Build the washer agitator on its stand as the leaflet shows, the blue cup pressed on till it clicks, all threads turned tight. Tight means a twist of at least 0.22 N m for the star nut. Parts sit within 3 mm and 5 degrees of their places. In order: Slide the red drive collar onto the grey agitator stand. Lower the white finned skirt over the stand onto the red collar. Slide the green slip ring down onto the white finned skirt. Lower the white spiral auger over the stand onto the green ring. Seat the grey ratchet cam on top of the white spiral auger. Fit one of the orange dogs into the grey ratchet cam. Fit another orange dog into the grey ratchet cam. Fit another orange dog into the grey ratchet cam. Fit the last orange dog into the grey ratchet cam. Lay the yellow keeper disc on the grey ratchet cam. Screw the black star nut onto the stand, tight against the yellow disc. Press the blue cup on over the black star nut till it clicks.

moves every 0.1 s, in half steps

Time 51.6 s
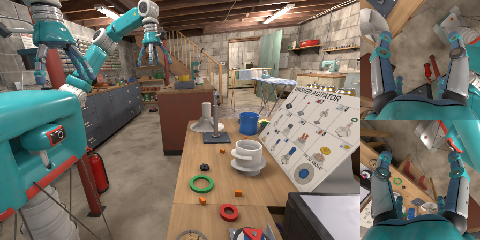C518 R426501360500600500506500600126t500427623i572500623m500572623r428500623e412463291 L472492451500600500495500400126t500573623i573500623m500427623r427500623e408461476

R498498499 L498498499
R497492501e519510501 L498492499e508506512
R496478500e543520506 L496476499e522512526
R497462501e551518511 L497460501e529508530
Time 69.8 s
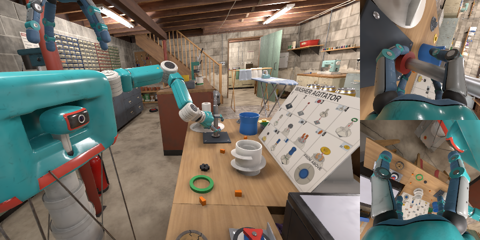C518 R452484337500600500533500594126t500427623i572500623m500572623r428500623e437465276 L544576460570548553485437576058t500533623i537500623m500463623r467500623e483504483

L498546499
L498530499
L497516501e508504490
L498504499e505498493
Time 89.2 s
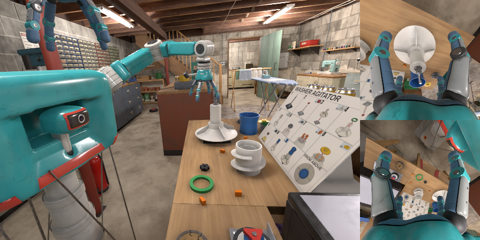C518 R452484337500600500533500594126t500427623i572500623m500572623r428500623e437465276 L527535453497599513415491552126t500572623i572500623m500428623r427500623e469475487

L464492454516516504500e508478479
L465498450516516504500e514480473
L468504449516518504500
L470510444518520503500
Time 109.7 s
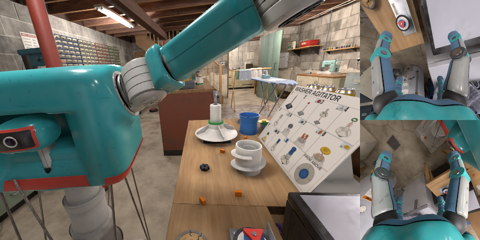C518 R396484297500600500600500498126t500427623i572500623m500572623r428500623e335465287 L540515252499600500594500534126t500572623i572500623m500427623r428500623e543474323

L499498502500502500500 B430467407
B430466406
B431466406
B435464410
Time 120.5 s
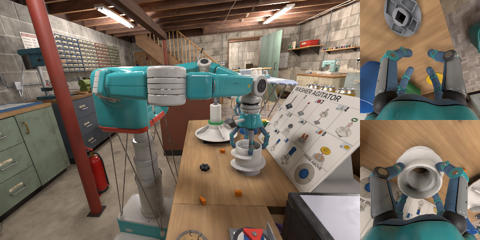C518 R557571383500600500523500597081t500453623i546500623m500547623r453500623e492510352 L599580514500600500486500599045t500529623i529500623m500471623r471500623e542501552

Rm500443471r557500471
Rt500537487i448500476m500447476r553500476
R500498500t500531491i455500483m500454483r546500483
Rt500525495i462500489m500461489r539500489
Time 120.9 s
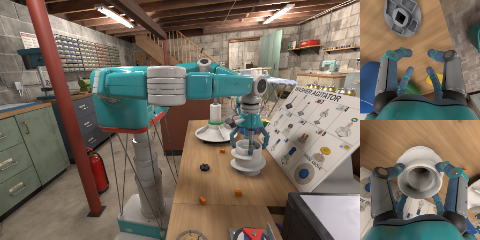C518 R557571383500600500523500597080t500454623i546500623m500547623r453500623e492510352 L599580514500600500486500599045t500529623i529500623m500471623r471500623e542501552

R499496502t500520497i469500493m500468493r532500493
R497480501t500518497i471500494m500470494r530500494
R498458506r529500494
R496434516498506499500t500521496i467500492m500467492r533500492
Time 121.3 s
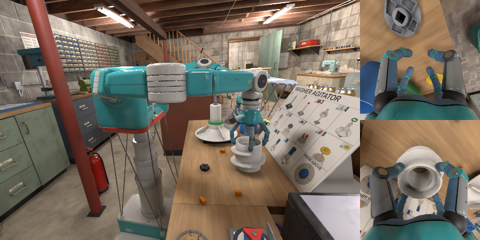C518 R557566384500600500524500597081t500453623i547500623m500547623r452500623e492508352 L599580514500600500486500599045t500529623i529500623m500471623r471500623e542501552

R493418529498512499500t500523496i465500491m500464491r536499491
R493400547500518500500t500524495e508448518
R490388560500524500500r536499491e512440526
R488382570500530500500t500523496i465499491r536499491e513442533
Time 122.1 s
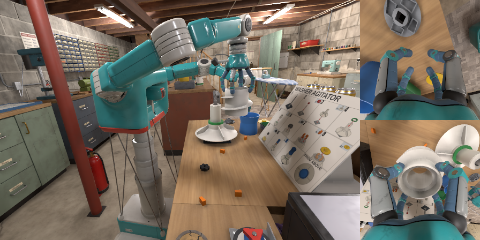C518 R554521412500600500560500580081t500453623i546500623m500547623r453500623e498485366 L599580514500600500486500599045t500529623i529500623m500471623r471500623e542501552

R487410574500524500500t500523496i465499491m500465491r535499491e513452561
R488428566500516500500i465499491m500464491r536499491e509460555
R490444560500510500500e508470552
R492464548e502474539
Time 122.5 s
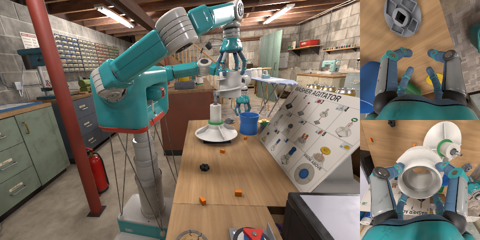C518 R552508426500600500569500573081t500453623i546500623m500547623r453500623e500476379 L599580514500600500487500599045t500529623i529500623m500471623r471500623e542501552

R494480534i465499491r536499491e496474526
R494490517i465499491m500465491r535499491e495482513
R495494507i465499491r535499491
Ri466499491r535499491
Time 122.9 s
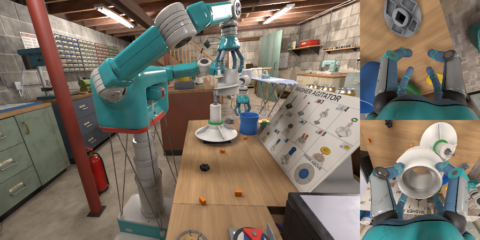C518 R551506429500600500569500573081t500453623i546500623m500547623r453500623e499472383 L599580514500600500486500599045t500529623i529500623m500471623r471500623e542501552

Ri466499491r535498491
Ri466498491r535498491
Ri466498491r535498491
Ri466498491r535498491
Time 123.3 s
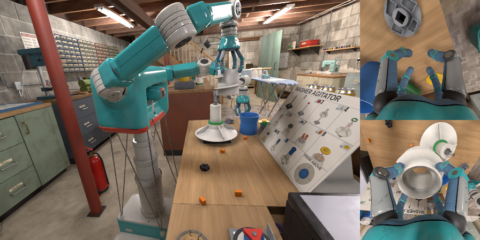C518 R551506429500600500569500573081t500453623i546500623m500547623r453500623e499472383 L599580514500600500487500599045t500529623i529500623m500471623r471500623e542501552

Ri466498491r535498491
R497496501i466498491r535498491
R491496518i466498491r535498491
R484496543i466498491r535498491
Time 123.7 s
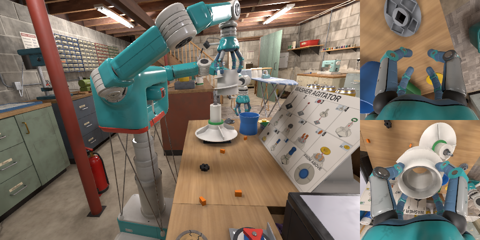C518 R550507432500600500569500573081t500453623i546500623m500547623r453500623e500472383 L599580514500600500486500599045t500529623i529500623m500471623r471500623e542501552

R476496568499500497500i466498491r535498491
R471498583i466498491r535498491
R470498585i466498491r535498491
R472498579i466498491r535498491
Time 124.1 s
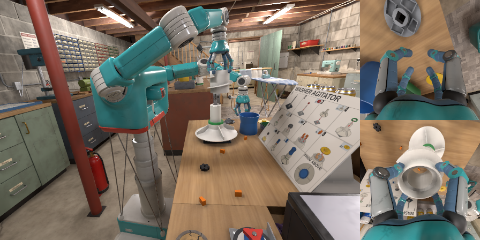C518 R545507449501600499569500573081t500453623i546500623m500547623r453500623e502471392 L599580514500600500486500599045t500529623i529500623m500471623r471500623e542501552

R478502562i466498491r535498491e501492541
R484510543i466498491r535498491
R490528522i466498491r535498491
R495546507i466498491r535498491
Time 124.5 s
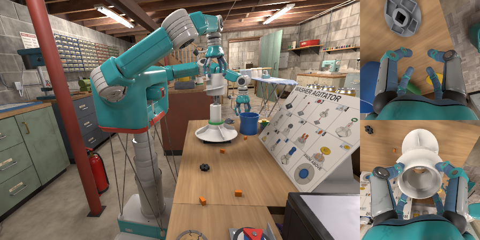C518 R543512457501600499569500573081t500453623i546500623m500547623r453500623e503471398 L599580514500600500487500599045t500529623i529500623m500471623r471500623e542501552

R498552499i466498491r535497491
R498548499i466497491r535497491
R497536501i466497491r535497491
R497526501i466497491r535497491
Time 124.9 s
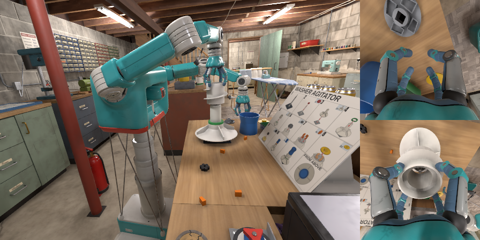C518 R543523457501600500569500573081t500453623i546500623m500547623r453500623e505477396 L599580514500600500487500599045t500529623i529500623m500471623r471500623e542501552

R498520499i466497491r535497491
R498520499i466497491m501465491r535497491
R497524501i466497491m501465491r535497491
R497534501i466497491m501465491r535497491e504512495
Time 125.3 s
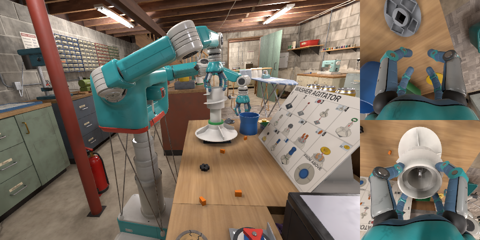C518 R543529457501600500569500573081t500453623i546500623m500547623r453500623e506480395 L599580514500600500487500599045t500529623i529500623m500471623r471500623e542501552

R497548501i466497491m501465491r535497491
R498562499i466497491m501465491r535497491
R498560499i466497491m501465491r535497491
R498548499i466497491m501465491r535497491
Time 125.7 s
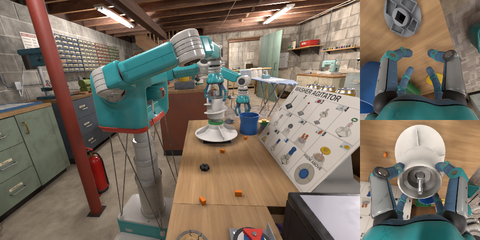C518 R543542457501600500569500573081t500453623i547500623m500547623r453500623e508485394 L599580514500600500486500599045t500529623i529500623m500471623r471500623e542501552

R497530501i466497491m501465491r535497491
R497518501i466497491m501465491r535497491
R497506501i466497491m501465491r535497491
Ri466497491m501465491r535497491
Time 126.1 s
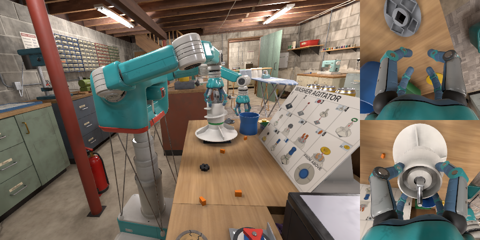C518 R543546457501600499569500573081t500453623i546500623m500547623r453500623e508488393 L599580514500600500487500599045t500529623i529500623m500471623r471500623e542501552

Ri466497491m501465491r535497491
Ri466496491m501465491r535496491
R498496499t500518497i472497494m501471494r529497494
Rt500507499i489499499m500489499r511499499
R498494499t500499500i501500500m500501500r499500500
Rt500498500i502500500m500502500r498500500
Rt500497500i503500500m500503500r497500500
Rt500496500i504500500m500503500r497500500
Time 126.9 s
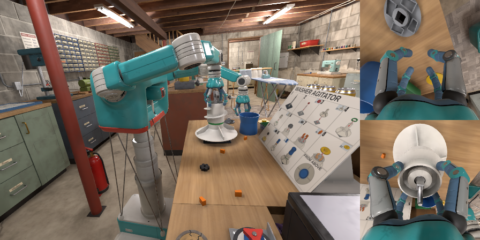C518 R543546457501600500569500573087t500450623i550500623m500551623r449500623e508488393 L599580514500600500486500599045t500529623i529500623m500471623r471500623e542501552

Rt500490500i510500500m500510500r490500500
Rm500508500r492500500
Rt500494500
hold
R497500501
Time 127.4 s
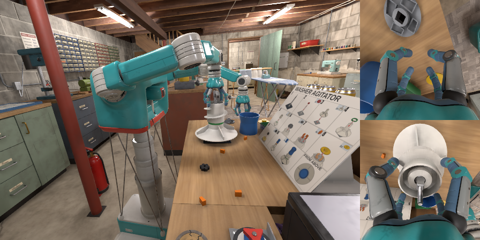C518 R543546457501600499569500573104t500441623i559500624m500558623r441500623e508488393 L599580514500600500486500599045t500529623i529500623m500471623r471500623e542501552

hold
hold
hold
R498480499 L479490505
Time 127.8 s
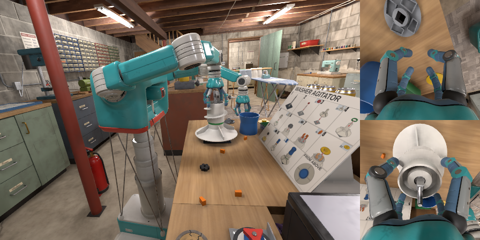C518 R543546457501600499569500573104t500441623i559500623m500559623r441500623e508488393 L599580514500600500487500599045t500529623i529500623m500471623r471500623e542501552

R498466495 L457482511
R498460484 L437474514e480456552
R496462466e487476472 L428474515e476452551
R496462443 L432484515e480464542
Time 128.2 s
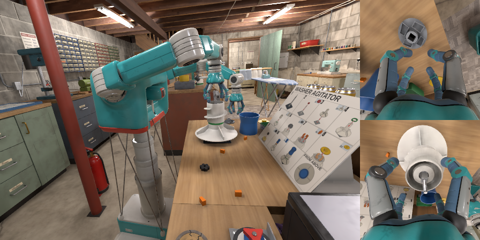C518 R543539453501600499569500573104t500441623i559500623m500559623r441500623e507485390 L587576517500600500486500599045t500529623i529500623m500471623r471500623e538493562

R498460422 L446500512
R497456402 L466514506
R496454387 L481522504
R494456380 L493514502
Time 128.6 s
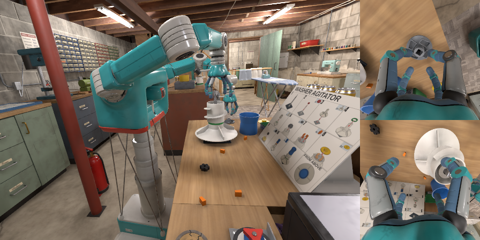C518 R542530433501600500569499573104t500441623i559500623m500559623r441500623e500481374 L579579519500600500486500599045t500529623i529500623m500471623r471500623e536491566

R495456378e448486418
R494458376e445486426
R494460376e443492431 L497498501
R494464376e444498438
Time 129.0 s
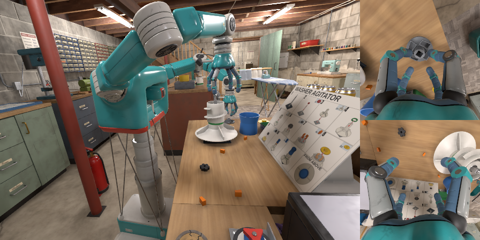C518 R541522406501600500569499573104t500441623i559500623m500559623r441500623e488479357 L579579519500600500486500599045t500529623i529500623m500471623r471500623e536492566

R496464375e446500445
R495466374e449500453
R495470374e453500461
R495472378
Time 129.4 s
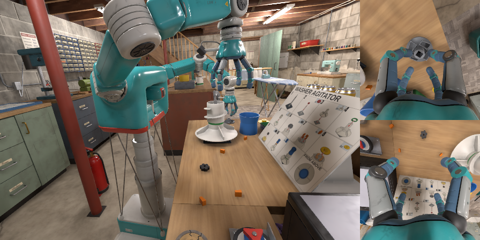C518 R539515378501600500569500573104t500441623i559500623m500559623r441500623e476479346 L579579519500600500486500599045t500529623i529500623m500471623r471500623e536492566

R497476385
R497482402
R496488421
R495492445
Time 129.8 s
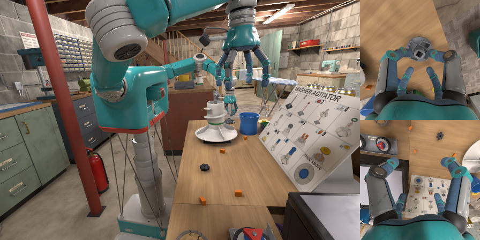C518 R539512357501600500569500573104t500441623i559500623m500559623r441500623e471480342 L579579519500600500486500599045t500529623i529500623m500471623r471500623e536492566

R497494463
R498496482
hold
R497498501
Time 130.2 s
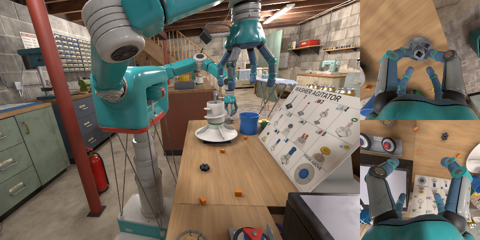C518 R538511352500600500569500573104t500441623i559500623m500559623r441500623e470480341 L579579519500600500486500599045t500529623i529500623m500471623r471500623e536492566

hold
L498498499
L498512499
L497526501
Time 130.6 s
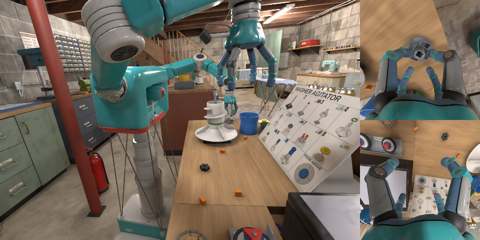C518 R538511352501600500569500573104t500441623i559500623m500559623r441500623e470480341 L579581519500600500486500599045t500529623i529500623m500471623r471500623e537492566

L497532501
L498530499t500495500i496500500m500504500r504500500
L498522499t500488500i488500500m500512500r511500500
L497514501t500488500i488500500m500512500r511500500
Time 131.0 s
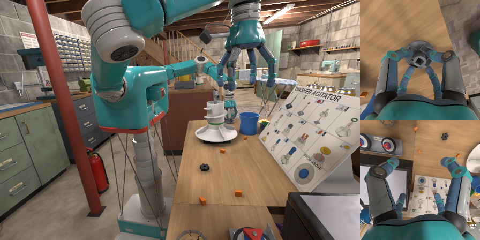C518 R538512352501600500569500573104t500441623i559500623m500559623r441500623e470480341 L579587519500600500486500599037t500525623i526500623m500474623r474500623e538496565

Lt500494500i492500500m500508500r510500500
Lt500496500i494500500m500506500r505500500
L500498500t500492496i489500495m500511495r509500496
Lt500479488i471500482m500529482r526500483
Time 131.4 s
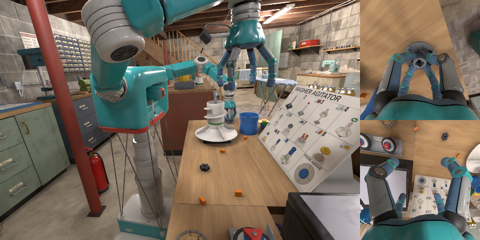C518 R538511352501600500569500573104t500441623i559500623m500559623r441500623e470480341 L579588519500600500486500599023t500518624i519500624m500481624r482500623e538497565

Lt500477486i469500478m500531478r529500480
Lt500481489i473500483m500527483r525500485
Li475500484m500526484r523500486
hold
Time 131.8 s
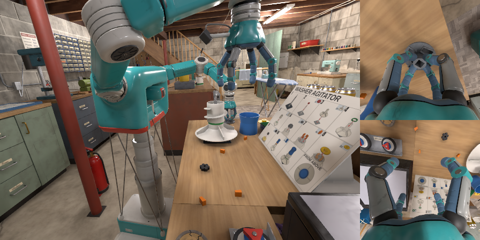C518 R538511352501600500569500573104t500441623i559500623m500559623r441500623e470480341 L579588519500600500486500599021t500516623i517500623m500482623r483500622e538497565

hold
Ri502500500m500501500r498500500
Rt500496501i509500498m500504500r488500498
Rt500491501i521500495m500509500r475500494
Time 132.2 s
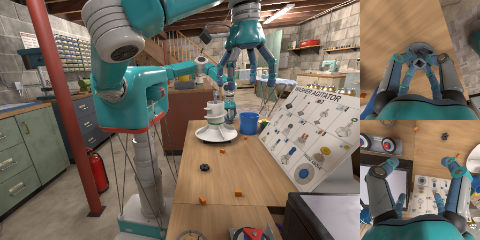C518 R538511352501600500569500573106t500440623i561500623m500560624r438500623e470480341 L579588519500600500486500599021t500516623i517500623m500482623r483500622e538497565

Rt500488500i530500489m500512500r470500489
Rt500490499i528500487m500510499
Rt500495499i519500489r487500492
Rm500502500r491500493
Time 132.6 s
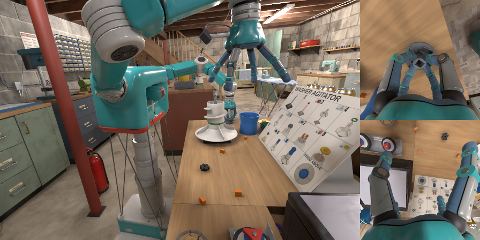C518 R538511352501600500569500573126t500427623i593500611m500571623r409500613e470480341 L579588519500600500486500599021t500516623i517500623m500482623r483500622e538497565

hold
hold
R497520501500504500500t500510500m500490500 L498478499
R497544501500510500500t500513500m500488500 L495458496e496474499
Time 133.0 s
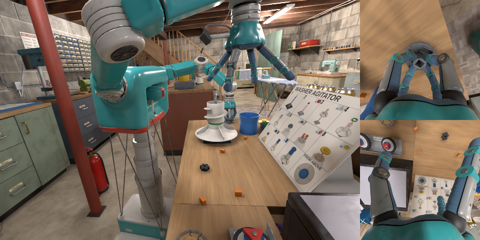C518 R538513352501600500570500572126t500430623i596500608m500571624r404500609e470481341 L579587519500600500486500599021t500516623i517500623m500482623r483500622e538496565

R498568499500524500500t500512500m500489500e490522486 L491442484500502500500
R499588497500536500500t500508500m500490499e489524485 L488434470500506500500
R498608499502548501500t500506500m500489500 L482420451500510500500
R498620499502560501500t500505500m500489500 L476408435500514500500
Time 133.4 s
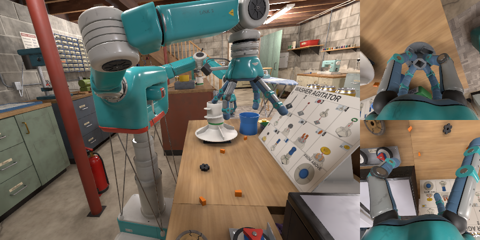C518 R538532352500600500585500552099t500443623i596500608m500556623r404500608e468487338 L576574513500600500490500600021t500516623i517500623m500482623r483500622e537488564

R499626497501566498500t500505500m500488500 L472398423500520500500
R498626499501568498500t500506500m500488500 L469396418500522500500e496450454
R497622501500562500500t500507500m500488500 L469398413500524500500t500480487i472500481m500529480r526500483e495450445
R498616499500554500500t500508500m500488500 L468400411500524500500t500477486i469500478m500532478r529500481e495456440
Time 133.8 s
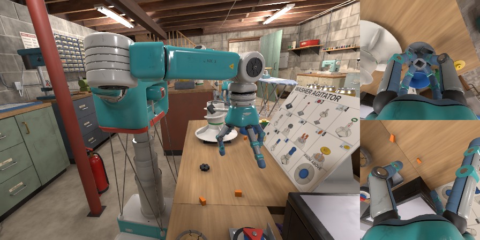C518 R538560351500600500600500507079t500450623i596500608m500542623r404500608e468497335 L570552495500600500506500600021t500516623i517500623m500482623r483500622e535478555

R498600499500540500500t500508500m500488500 L468404409500522500500t500475483i466500474m500534474r532500477e494464436
R498580499500526500500t500508500m500488500 L467408408500520500500t500474482i465500473m500536472r533500475e494468431
R499558502501514498500t500511500m500488500 L465418412500518500500e493472429
R499538502t500512500m500494500 L467430417500516500500e490476430
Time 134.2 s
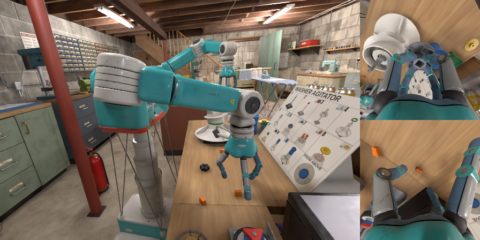C518 R538579351500600500599500485055t500461623i596500608m500529623r404500608e471504336 L563533475500600500522500598020t500516622i517500622m500483623r483500622e534470540

R498518499t500512500m500494500 L472448427500510500500i465500472e491486434
Rt500512500m500496500 L479464438e490490443
Rt500505498m500490497r501500501 L485478456
Rt500517492i498500502m500472486r503500503 L488486470t500479487i470500480m500531479r527500482
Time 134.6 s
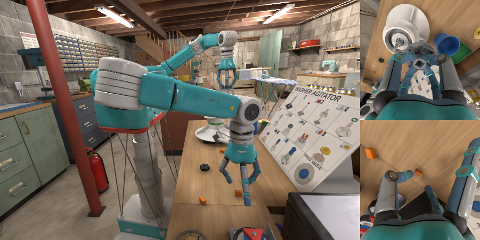C518 R538582351500600500599500484035t500474623i596500608m500522623r404500608e471506336 L559525461500600500526500597020t500516622i517500622m500483623r483500622e531467528

Rt500503499i499500500m500496498r501500500 L491494484t500481489i473500483m500528482r524500485
Rt500513495i498500501m500485492r501500501
Rt500495504i501500499m500515506r498500498
Ri503500497
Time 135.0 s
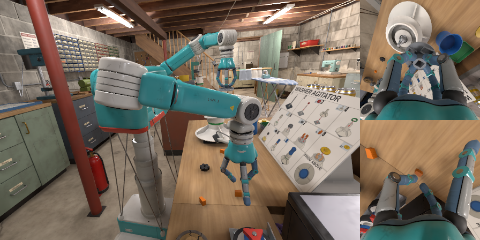C518 R538582351500600500599500484010t500485619i592500612m500508617r406500611e471506336 L558524459500600500526500597021t500516623i517500623m500482623r483500622e531468526

Ri503500497m500514506 L499498502500502500500
Ri503500497
Ri502500498
Ri502500498
